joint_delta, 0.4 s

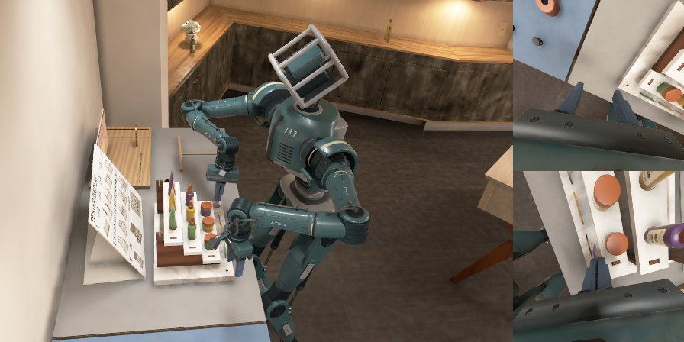R joints 74 29 -87 130 65 -90 24, 326 -38 94, 18 12 -98, 95 -26 15, 2. L joints 110 69 -113 109 95 -84 38, 419 342 149, 0 0 -100, 0 -100 0, 54. Torso joints 437. Base. Camera 860 1216 1188, -39 -72 -58, -91 41 10

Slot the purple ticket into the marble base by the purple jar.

R444453440454399536520498 B500500500
